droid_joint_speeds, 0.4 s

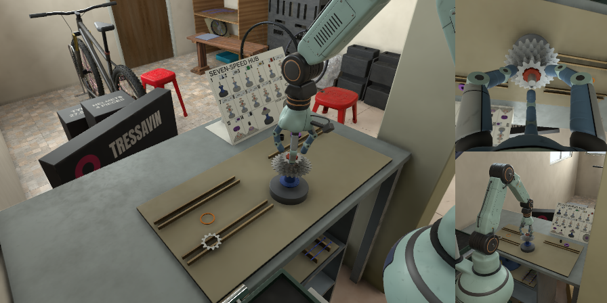R joints 0 22 117 0 36 -69, 432 2 982, 1 0 -100, 35 94 1, 54, tips 0 -35 146, 30 18 146, -30 18 147. Torso joints 319. Base. Camera -4 570 1490, 65 -50 -58, -63 -77 -4

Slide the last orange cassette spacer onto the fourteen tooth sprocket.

[0.00, -0.13, -0.05, 0.00, 0.18, 0.00, 0.62, 0.000, 0.000, 0.000, 0.000, 0.000, 0.000, 0.000, 0.000, 0.000, 0.000, 0.000, 0.000, 0.000]
